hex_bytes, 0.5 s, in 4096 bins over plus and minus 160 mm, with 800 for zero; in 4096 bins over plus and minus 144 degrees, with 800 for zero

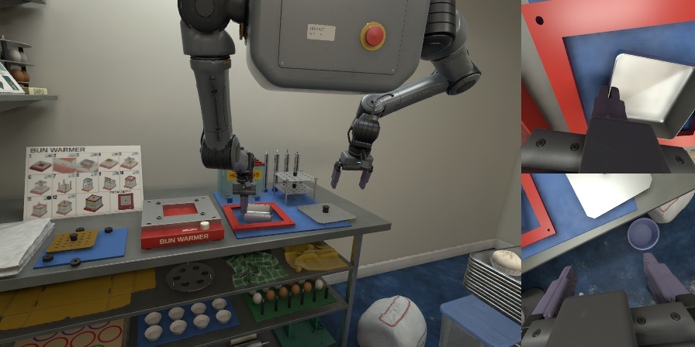R 320 265 951, -4 94 34, 99 1 11, 94. L -49 440 1107, 1 100 0, 100 -1 0, 3. Base. Camera 482, 1 25 97, 100 -5 0

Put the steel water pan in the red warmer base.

80080080080080080000082F79D66E803800818FF5800800800
